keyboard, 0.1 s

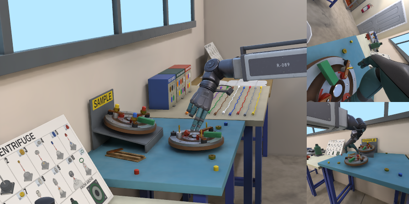R 140 423 1551, -42 90 7, -16 0 -99, 93, tips 15 -10 122, 24 103 119, 7 105 123, -8 31 78, -18 32 70. Base. Camera 1369, -1 21 98, 100 4 0

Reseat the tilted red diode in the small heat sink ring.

> a2 w3 j1 x6 thumb 0 4 0 index 0 -3 1 middle 0 -3 0
